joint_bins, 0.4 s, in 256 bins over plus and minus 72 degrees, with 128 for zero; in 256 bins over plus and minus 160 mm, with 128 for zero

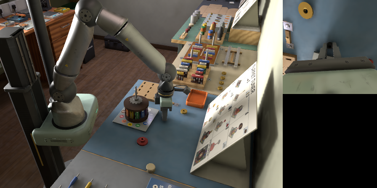R joints 3 20 -2 114 1 46 -8, 488 -38 17, 0 0 -100, 4 -100 0, 17. Torso joints 370. Base. Camera 433 -862 703, -5 82 -57, 100 5 -1

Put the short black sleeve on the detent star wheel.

128 127 128 127 128 130 129 28 128 128 128 128
